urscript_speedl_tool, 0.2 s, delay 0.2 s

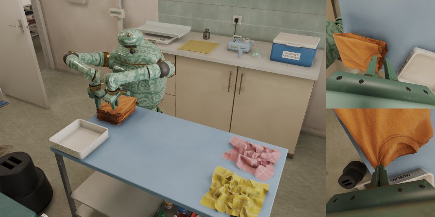R -411 899 1498, 1 100 0, 77 -1 -64, 2. L -294 853 1423, -6 95 31, -49 24 -84, 22. Base. Camera 1001, -1 52 85, 100 2 0

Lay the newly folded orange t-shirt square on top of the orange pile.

speedl(in_tool([0.000, 0.000, 0.000, 0.00, 0.00, 0.00]), a=5) # right
rq_move(253) # right
speedl(in_tool([0.000, 0.000, 0.000, 0.00, 0.00, 0.00]), a=5) # left
rq_move(204) # left
set_base([0.000, 0.000, 0.00])
